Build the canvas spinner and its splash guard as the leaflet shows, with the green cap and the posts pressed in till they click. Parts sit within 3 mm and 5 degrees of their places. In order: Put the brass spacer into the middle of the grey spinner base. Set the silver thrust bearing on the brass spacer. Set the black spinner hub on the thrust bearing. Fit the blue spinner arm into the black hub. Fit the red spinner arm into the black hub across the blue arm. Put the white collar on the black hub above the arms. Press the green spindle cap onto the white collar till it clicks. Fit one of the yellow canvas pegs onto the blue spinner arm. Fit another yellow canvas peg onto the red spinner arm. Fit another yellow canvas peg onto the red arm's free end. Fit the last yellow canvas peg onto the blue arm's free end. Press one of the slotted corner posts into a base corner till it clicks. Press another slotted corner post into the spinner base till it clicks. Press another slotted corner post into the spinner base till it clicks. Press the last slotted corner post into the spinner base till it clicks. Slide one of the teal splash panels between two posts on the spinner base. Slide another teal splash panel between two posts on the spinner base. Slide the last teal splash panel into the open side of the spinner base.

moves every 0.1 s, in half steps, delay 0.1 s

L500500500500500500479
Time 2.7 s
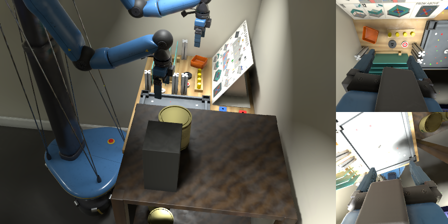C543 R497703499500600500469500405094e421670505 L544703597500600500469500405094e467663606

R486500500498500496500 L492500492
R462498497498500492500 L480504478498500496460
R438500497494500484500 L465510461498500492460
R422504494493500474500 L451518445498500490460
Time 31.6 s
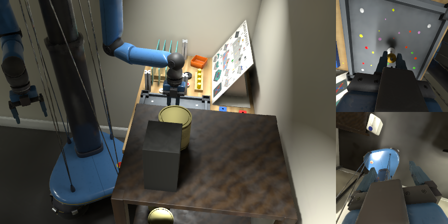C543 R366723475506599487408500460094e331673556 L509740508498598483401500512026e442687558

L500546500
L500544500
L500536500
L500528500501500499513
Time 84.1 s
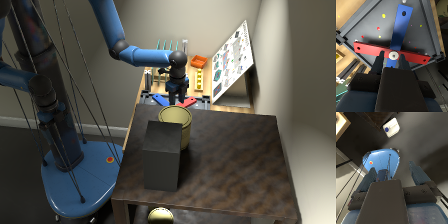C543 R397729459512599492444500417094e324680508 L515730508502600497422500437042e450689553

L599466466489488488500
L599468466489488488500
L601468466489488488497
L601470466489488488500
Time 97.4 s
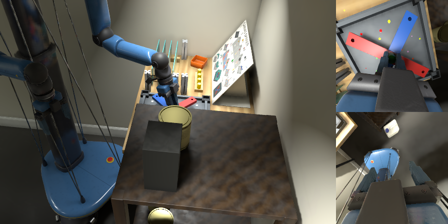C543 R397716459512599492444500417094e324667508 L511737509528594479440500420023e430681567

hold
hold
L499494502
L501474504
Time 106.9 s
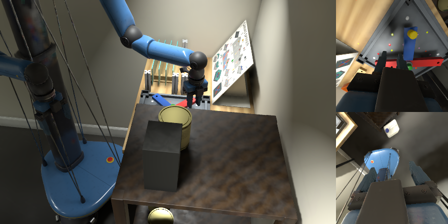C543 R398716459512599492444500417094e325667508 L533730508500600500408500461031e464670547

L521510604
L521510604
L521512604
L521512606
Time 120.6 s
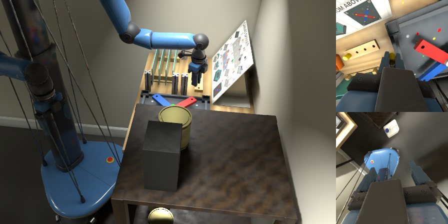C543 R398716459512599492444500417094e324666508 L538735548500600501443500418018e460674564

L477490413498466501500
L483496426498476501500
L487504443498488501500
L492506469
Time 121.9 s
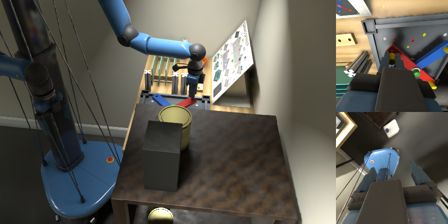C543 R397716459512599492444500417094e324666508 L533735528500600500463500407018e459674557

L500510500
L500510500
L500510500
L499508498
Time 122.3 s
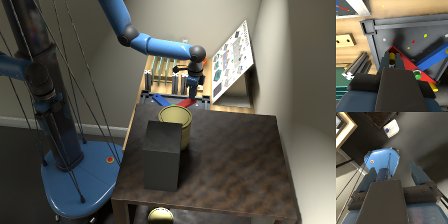C543 R398716459512599492444500417094e325666508 L533737528500600500463500407018e459674557

L499508498
L500510500
L500508500
hold
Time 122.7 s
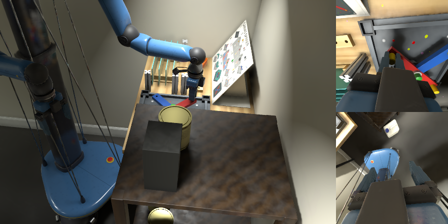C543 R398716459512599492444500417094e324666508 L533739528500600500463500407018e459674557

hold
L500500500500500500513
hold
hold
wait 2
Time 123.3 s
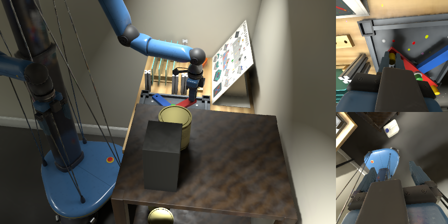C543 R397716459512599492444500417094e324666508 L533740528500600500463500407019e459674557

hold
L500494500
L500474500
L501456504
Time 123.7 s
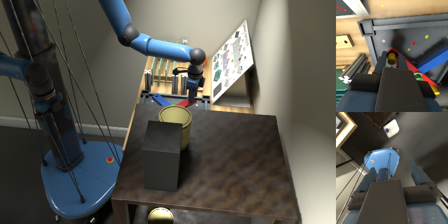C543 R398716459512599492444500417094e325666508 L533739528500600500463500407031e459674557

L502456516
L505466534
L511482559
L517496582
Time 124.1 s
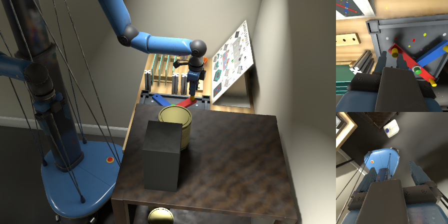C543 R397716459512599492444500417094e325666508 L534731532500600500463500407031e459674558

L520504594
L521508598500502500500
L521512598
L521512598
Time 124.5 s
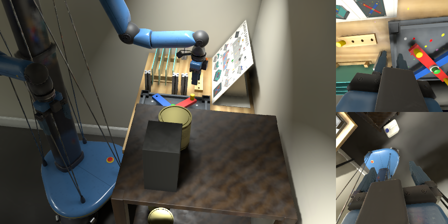C543 R398716459512599492444500417094e325666508 L539731551500600500463500407031e460674565

L521512598
L521514596
L519518596
L521522596
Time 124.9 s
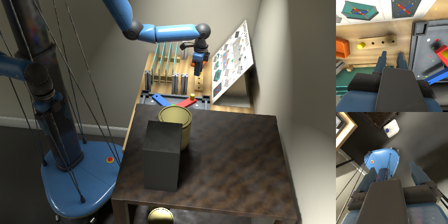C543 R397716459512599492444500417094e325666508 L543734573500600500463500407031e464673571

L520526594
L519532588
L513536567
L509536543
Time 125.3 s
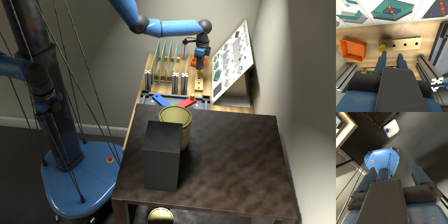C543 R398716459512599492444500417094e325666508 L548740594499600500463499407031e471669579

L503522520
hold
hold
hold
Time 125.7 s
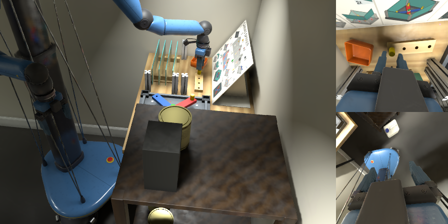C543 R398716459512599492444500417094e324666508 L549745600500600500463500407031e474666582

L500500500
L500512500
L500530500499500498500
L502540499
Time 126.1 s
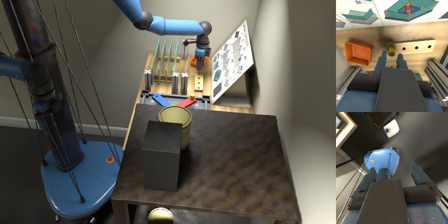C543 R397716459512599492444500417094e324666508 L549746600500600500463500407031e474666582

L502540499
L500528500
L498512501
hold
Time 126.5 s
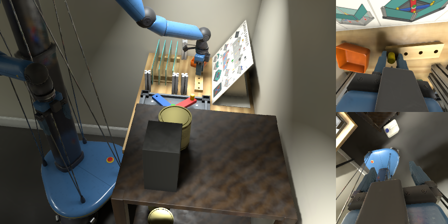C543 R398716459512599492444500417094e325666508 L549755600500600500463500407031e477664583

hold
L500500500500500500478
hold
hold
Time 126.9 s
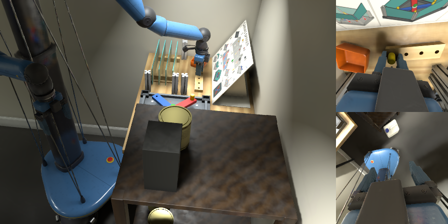C543 R397716459512599492444500417094e325666508 L549755600501600500463500407031e478664583

hold
hold
hold
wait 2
L500474500
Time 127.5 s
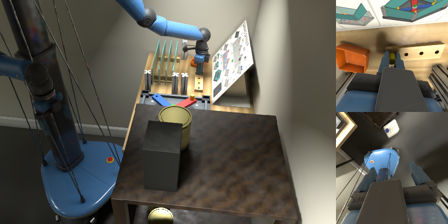C543 R398716459512599492444500417094e325666508 L549755600501600500463500407018e478664583

L499446498
L491424490
L482412480
L468416465
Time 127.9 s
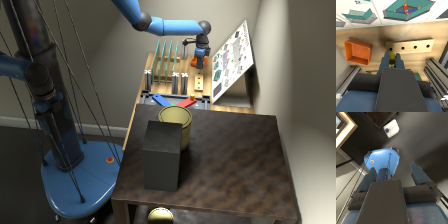C543 R398716459512599492444500417094e325666508 L548742598501600500463500407018e472668581

L456426449
L447440439
L441452431
L435464426
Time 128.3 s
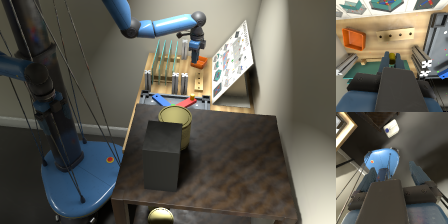C543 R398716459512599492444500417094e324666508 L538727587501600500463501407018e460674576

L435474424
L432480423
L432486423
L432492421
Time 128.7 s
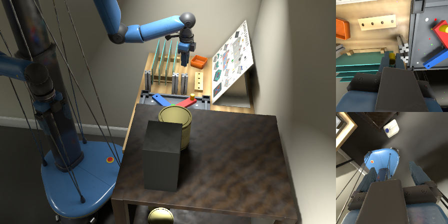C543 R398716459512599492444500417094e324667508 L524721570501600500463501407018e446679571

L432494421
L432498421
L432504421
L432512422
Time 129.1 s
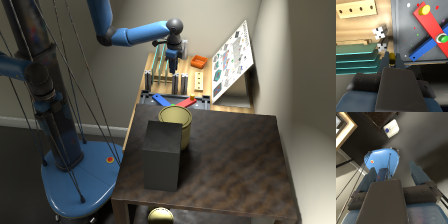C543 R398716459512599492444500417094e324666508 L509720553501600500463501407018e434681569

L433520424
L439534431
L448546441
L467554459
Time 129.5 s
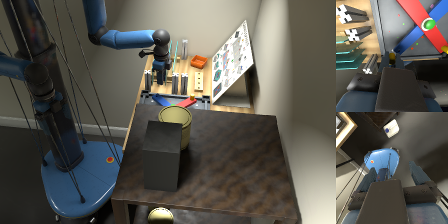C543 R397716459512599492444500417094e324666508 L495726538501600501463501407018e424681571

L482554478
L492534492
hold
L500500500
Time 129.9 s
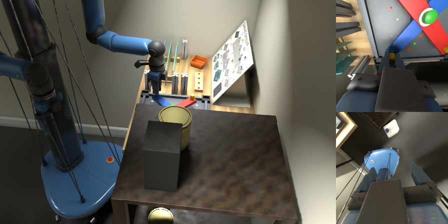C543 R398716459512599492444500417094e324666508 L491734533501600500463500407018e421681573

hold
L500500500
L500504500
L498508499
L498510499
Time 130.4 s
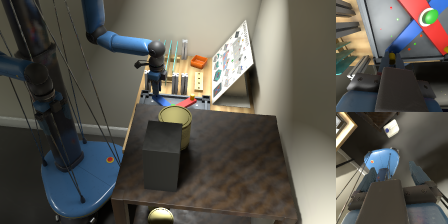C543 R397716459512599492444500417094e324666508 L491735533501600500463500407018e421681573

L500508500
L500508500
L500508500
L500510500
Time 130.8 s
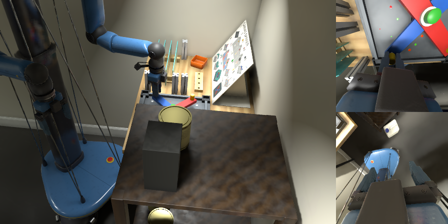C543 R398716459512599492444500417094e324666508 L491737533501600500463500407018e421681573

L501510502
L502508501
L502508499
hold
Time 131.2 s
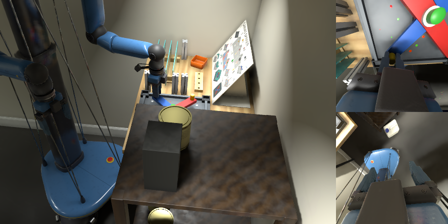C543 R398716459512599492444500417094e324666508 L491739533501600500463500407018e421681573

hold
hold
L498500501500500500513
hold
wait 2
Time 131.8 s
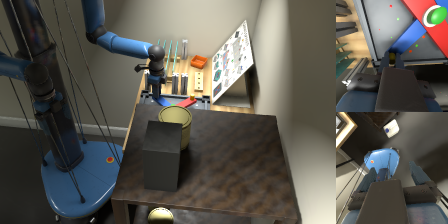C543 R398716459512599492444500417094e325666508 L491740533501600500463500407022e421681573

hold
hold
L500486500
L500464500
L503452505499500498503
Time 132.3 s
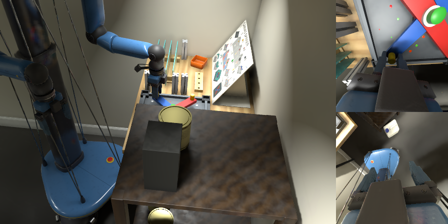C543 R398716459512599492444500417094e325666508 L491739533501600500463500407031e421681573

L509454512499498496500
L522460527497492490517
L539468548493488481500
L553476563492486475500
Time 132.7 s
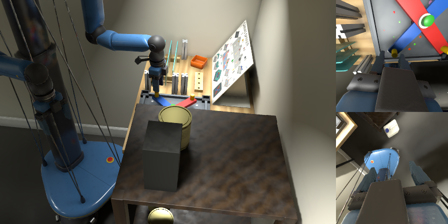C543 R397716459512599492444500417094e325666508 L493729536505600499465500406048e420681573

L558482572493484473500
L561486575494482470500
L561490575494482470500
L554500565496486476500
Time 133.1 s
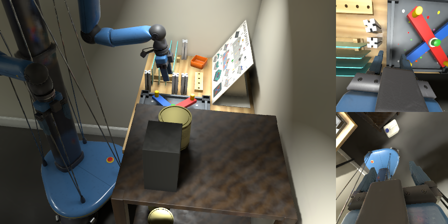C543 R397716459512599492444500417094e325666508 L506724552525597494477500403048e415680573

L540510550498490484500
L524512529500494492500
L509506512
hold
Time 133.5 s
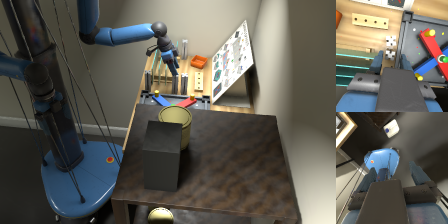C543 R398716459512599492444500417094e325666508 L515726562537593494484500401048e414680571

hold
L499500498
hold
L500504500
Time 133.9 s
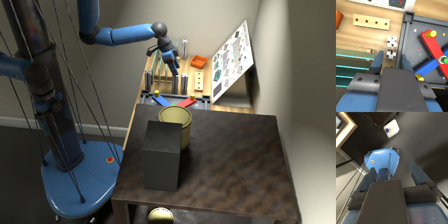C543 R397716459512599492444500417094e325666508 L515726563537593495485500401048e414680571

L501518502
L501534502
L500540500
L500536500
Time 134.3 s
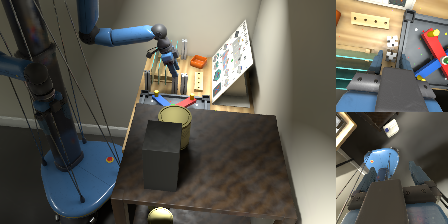C543 R398716459512599492444500417094e325666508 L515730563537593495485500401048e414680571

L498522501
hold
hold
L500498500500500500471
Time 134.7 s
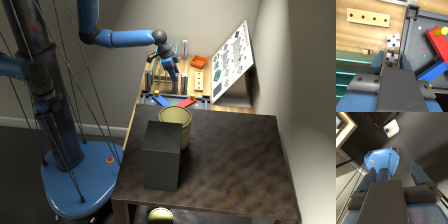C543 R398716459512599492444500417094e325666508 L515735563537593495485500401048e413680571

hold
hold
hold
hold
hold
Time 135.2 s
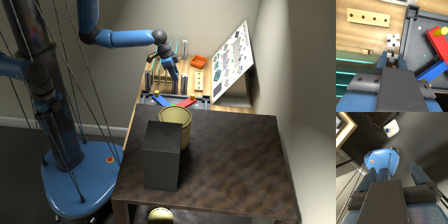C543 R398716459512599492444500417094e325666508 L515735563537593495485500401030e413680571

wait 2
L501476498
L502450493
L502428483
L500414469
